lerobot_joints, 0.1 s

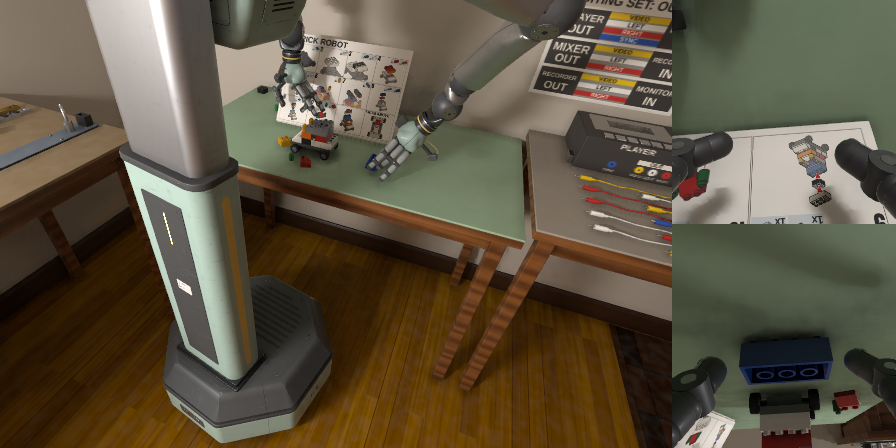R joints 68 58 -112 95 -35 18 -66, 409 -218 774, -11 58 -81, -98 -19 0, 73, tips 0 -46 145, 23 90 138, 0 45 146, -23 87 141. L joints 77 34 -107 101 -68 -15 69, 462 157 817, 0 0 -100, -4 100 0, 60, tips 0 40 137, 23 -103 129, 0 -38 139, -23 -102 129. Torso joints 797. Base. Camera -510 -574 1299, 68 37 -63, 52 -85 7
{"right_j1.pos": 67.6, "right_j2.pos": 57.6, "right_j3.pos": -112.3, "right_j4.pos": 94.9, "right_j5.pos": -35.1, "right_j6.pos": 18.3, "right_j7.pos": -66.2, "right_grip.pos": 58, "right_thumb_x.pos": 0.0, "right_thumb_y.pos": -45.7, "right_thumb_z.pos": 145.1, "right_index_x.pos": 23.0, "right_index_y.pos": 90.4, "right_index_z.pos": 138.3, "right_middle_x.pos": 0.0, "right_middle_y.pos": 45.3, "right_middle_z.pos": 146.4, "right_ring_x.pos": -23.0, "right_ring_y.pos": 86.6, "right_ring_z.pos": 140.8, "left_j1.pos": 77.5, "left_j2.pos": 33.7, "left_j3.pos": -107.3, "left_j4.pos": 101.1, "left_j5.pos": -67.6, "left_j6.pos": -15.1, "left_j7.pos": 68.6, "left_grip.pos": 48, "left_thumb_x.pos": 0.0, "left_thumb_y.pos": 39.7, "left_thumb_z.pos": 136.8, "left_index_x.pos": 23.0, "left_index_y.pos": -102.5, "left_index_z.pos": 129.3, "left_middle_x.pos": 0.0, "left_middle_y.pos": -38.0, "left_middle_z.pos": 138.8, "left_ring_x.pos": -23.0, "left_ring_y.pos": -102.3, "left_ring_z.pos": 129.3, "t1.pos": 797.4, "forward.pos": 0.0, "left.pos": 0.0, "turn_left.pos": 0.0}

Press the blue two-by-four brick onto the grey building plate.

{"right_j1.pos": 70.5, "right_j2.pos": 58.4, "right_j3.pos": -112.0, "right_j4.pos": 100.7, "right_j5.pos": -38.9, "right_j6.pos": 10.4, "right_j7.pos": -63.0, "right_grip.pos": 61, "right_thumb_x.pos": 0.0, "right_thumb_y.pos": -48.4, "right_thumb_z.pos": 145.0, "right_index_x.pos": 23.0, "right_index_y.pos": 100.8, "right_index_z.pos": 130.7, "right_middle_x.pos": 0.0, "right_middle_y.pos": 47.0, "right_middle_z.pos": 146.4, "right_ring_x.pos": -23.0, "right_ring_y.pos": 99.6, "right_ring_z.pos": 131.8, "left_j1.pos": 77.4, "left_j2.pos": 33.7, "left_j3.pos": -107.3, "left_j4.pos": 101.1, "left_j5.pos": -67.5, "left_j6.pos": -15.1, "left_j7.pos": 68.5, "left_grip.pos": 47, "left_thumb_x.pos": 0.0, "left_thumb_y.pos": 39.5, "left_thumb_z.pos": 137.5, "left_index_x.pos": 23.0, "left_index_y.pos": -101.9, "left_index_z.pos": 129.1, "left_middle_x.pos": 0.0, "left_middle_y.pos": -37.7, "left_middle_z.pos": 138.8, "left_ring_x.pos": -23.0, "left_ring_y.pos": -102.3, "left_ring_z.pos": 129.3, "t1.pos": 797.6, "forward.pos": 0.1, "left.pos": 0.0, "turn_left.pos": 0.0}
